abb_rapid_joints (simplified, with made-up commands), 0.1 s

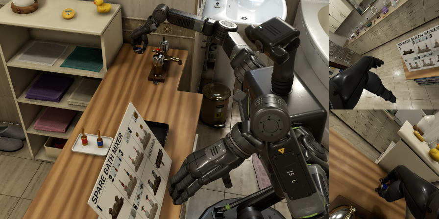R joints 135 94 -116 71 88 -63 -6, 422 -706 909, -1 1 -100, 95 -31 -1, 7, tips 15 31 124, 16 60 125, 7 45 63, -10 42 56, -22 42 51. L joints 129 66 -60 93 89 -115 27, 406 392 1215, 0 0 -100, -100 0 0, 96, tips 15 12 123, 21 -106 124, 4 -106 125, -13 -107 122, -28 -104 102. Torso joints 196. Base. Camera 579 870 1838, -14 -76 -64, -99 16 2
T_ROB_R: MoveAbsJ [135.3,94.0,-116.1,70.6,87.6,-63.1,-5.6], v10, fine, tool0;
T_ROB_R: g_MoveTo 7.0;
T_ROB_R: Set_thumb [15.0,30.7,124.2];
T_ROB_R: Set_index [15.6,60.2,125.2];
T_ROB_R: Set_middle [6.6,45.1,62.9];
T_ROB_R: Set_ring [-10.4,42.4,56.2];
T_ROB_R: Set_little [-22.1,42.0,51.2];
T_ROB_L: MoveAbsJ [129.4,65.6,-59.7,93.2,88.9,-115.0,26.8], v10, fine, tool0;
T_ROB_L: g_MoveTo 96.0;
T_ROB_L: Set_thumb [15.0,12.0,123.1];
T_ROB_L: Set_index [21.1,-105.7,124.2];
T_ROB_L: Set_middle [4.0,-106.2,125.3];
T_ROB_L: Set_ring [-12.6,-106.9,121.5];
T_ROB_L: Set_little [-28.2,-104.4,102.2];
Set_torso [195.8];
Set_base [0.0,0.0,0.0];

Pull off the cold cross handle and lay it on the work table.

T_ROB_R: MoveAbsJ [131.1,89.2,-120.5,64.3,101.0,-57.1,-19.5], v300, fine, tool0;
T_ROB_R: g_MoveTo 0.0;
T_ROB_R: Set_thumb [16.3,42.4,121.2];
T_ROB_R: Set_index [17.5,48.3,121.3];
T_ROB_R: Set_middle [6.6,45.1,62.8];
T_ROB_R: Set_ring [-10.6,42.4,56.4];
T_ROB_R: Set_little [-21.6,41.7,51.6];
Set_base [0.1,0.1,0.0];
